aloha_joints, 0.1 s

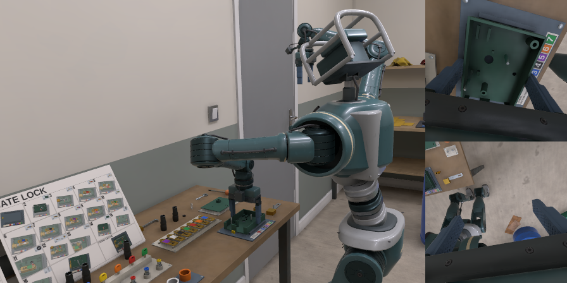R joints 7 139 20 91 -37 109 -163, 312 -358 504, 0 0 -100, 0 -100 0, 110. L joints 90 31 -113 115 79 -69 -4, 367 97 32, 0 -1 -100, -100 -1 0, 96. Torso joints 440. Base. Camera -287 1182 595, 57 -79 -21, -82 -58 -5
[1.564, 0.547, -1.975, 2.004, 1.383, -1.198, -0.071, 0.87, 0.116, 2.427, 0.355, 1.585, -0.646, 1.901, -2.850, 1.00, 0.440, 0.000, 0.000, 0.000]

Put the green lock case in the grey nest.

[1.557, 0.545, -1.978, 2.000, 1.375, -1.194, -0.070, 0.78, 0.118, 2.427, 0.354, 1.586, -0.646, 1.901, -2.849, 1.00, 0.440, 0.000, 0.000, 0.000]
